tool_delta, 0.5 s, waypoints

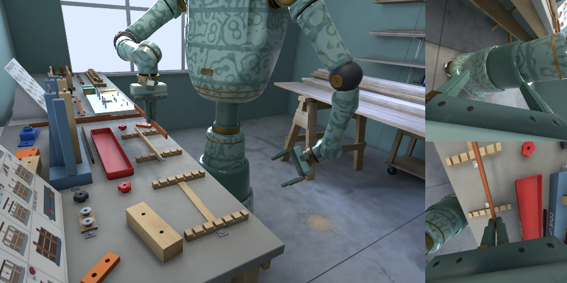R -201 293 858, 0 100 0, -87 0 -50, 5. L 294 519 933, -75 62 24, -23 -58 78, 110. Base. Camera 1258, 2 39 92, 100 -4 0

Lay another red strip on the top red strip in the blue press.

R436644390500500500495 B500500500
